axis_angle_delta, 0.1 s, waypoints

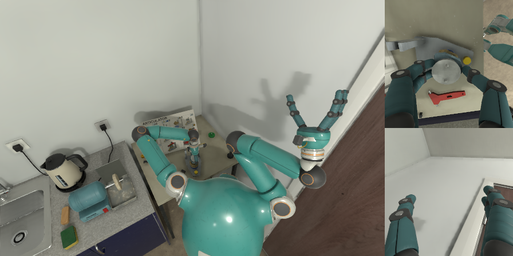R 129 -207 1682, 63 14 77, -56 -61 57, 126, tips 0 -75 146, 12 74 147, -12 74 147. L 362 217 954, 0 0 -100, -91 -41 0, 51, tips 0 34 145, 12 -33 146, -12 -34 146. Base. Camera -384 25 2045, 67 17 -72, 20 -98 -5

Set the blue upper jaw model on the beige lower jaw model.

right position: 0.0 0.0 0.0; rotation: -0.11 0.86 0.49 0.4; index: 0.0 0.0 0.0; middle: 0.0 0.0 0.0
left position: -0.1 0.4 -0.8; rotation: -0.03 -0.05 -1.00 1.2; gripper: 3.6; thumb: 0.0 -2.3 -0.6; index: 0.0 1.8 -0.4; middle: 0.0 1.8 -0.4
base: 0.0 0.0 0.0
